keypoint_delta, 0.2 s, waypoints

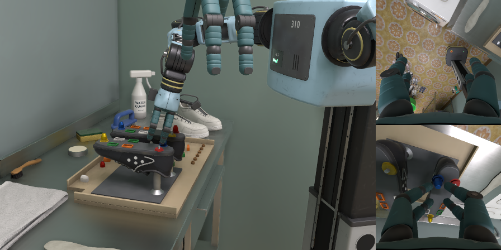R -74 329 1004, -26 97 -1, 4 0 -100, 20, tips 18 -18 131, 19 18 131, -19 18 131, -19 -18 131. L 33 52 485, 0 100 0, -23 0 97, 112, tips 19 66 131, 19 -66 131, -19 -66 131, -19 66 131. Base. Camera 1413, 1 28 96, 100 -3 0

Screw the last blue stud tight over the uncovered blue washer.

R496499508494501453534501477t500500500i500500500m500499501r500500500 L500500500500500500500500500 B500500500
